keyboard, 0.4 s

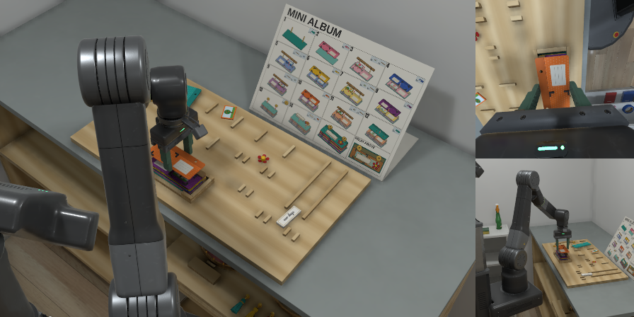R -145 1048 969, 0 100 0, -64 0 -77, 59. Camera 1145, 0 74 68, 100 0 0

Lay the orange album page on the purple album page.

> f9 k1 x8
